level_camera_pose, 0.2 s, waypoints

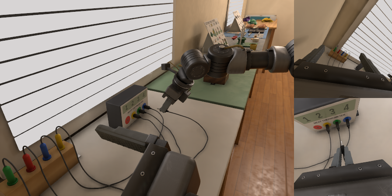R 54 366 646, -41 87 25, 52 0 85, 11. L -84 170 152, -84 7 53, 47 -37 80, 110. Camera 439, -2 45 89, 100 4 0
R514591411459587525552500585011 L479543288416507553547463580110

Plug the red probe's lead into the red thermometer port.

R503593405457587526552500586000
